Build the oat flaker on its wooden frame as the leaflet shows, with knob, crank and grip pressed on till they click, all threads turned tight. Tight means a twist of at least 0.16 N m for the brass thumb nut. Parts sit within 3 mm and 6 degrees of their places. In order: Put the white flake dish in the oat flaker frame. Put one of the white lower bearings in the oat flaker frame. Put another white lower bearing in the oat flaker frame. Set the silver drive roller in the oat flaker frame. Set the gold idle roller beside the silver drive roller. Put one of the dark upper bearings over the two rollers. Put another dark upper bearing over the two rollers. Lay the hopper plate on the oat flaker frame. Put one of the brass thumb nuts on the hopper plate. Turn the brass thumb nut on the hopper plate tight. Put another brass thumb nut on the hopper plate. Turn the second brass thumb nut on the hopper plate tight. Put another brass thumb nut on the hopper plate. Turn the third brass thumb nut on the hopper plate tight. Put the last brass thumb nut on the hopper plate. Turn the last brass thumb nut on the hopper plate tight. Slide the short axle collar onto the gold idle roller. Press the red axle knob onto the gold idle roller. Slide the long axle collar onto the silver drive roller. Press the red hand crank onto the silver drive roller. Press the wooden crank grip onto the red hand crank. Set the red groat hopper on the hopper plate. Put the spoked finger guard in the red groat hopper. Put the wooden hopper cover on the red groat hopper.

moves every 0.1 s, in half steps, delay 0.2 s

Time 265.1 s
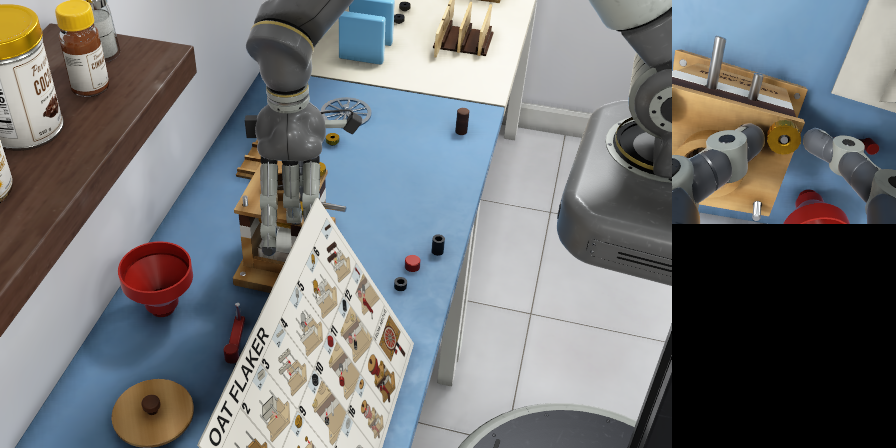C543 R482734517503600493496493400030t500472675i530625657m500526678r470625657e548594516

hold
Rt500504501m500501500
Rt500504501m500501500
Rt500499500m500498499
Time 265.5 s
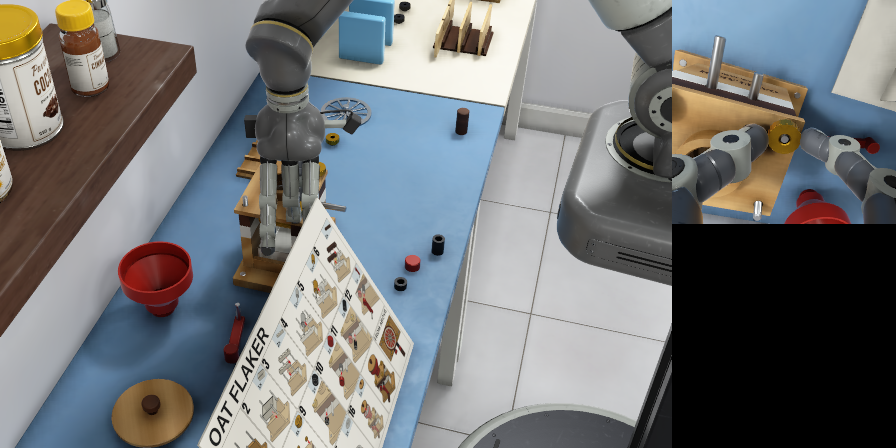C543 R481734517503600493496493400024t500476676i530625657m500523678r470625657e548594516

Rt500508497i500496503m500483495r500498502
Rt500516493i500493506m500470488r500494505
Rt500523489i500493506m500463482r500491508
Ri500492506m500465483r500492507
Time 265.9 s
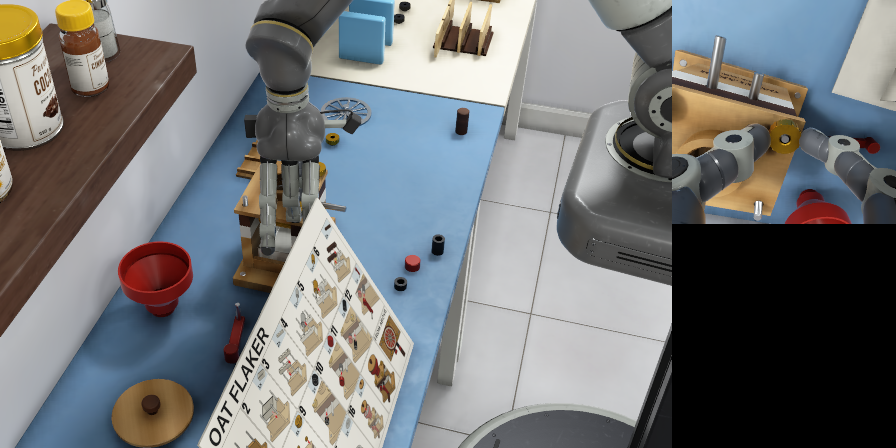C543 R481734517503600493496493400020t500478675i530621659m500521678r470623659e548594516

Rt500523490i500492506m500465483r500492506
Ri500492506r500492506
Ri500492505r500494504
Ri500492505
